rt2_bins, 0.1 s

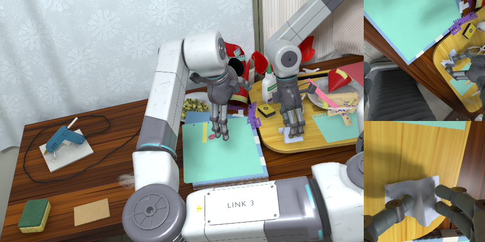R 424 -191 58, -17 15 -97, -74 64 23, 25, tips 0 -22 145, 12 21 146, -12 20 146. L 488 13 258, 0 -37 -93, 0 -93 37, 126, tips 0 75 145, 12 -74 147, -12 -74 147. Camera 24 723 917, 53 -58 -62, -80 -58 -14

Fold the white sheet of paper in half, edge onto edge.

0 128 128 128 128 128 128 217 128 132 127 128 125 127 128 126 127 128 128 128 128 128 128 0 128 128 128 128 128 128 128 128 128
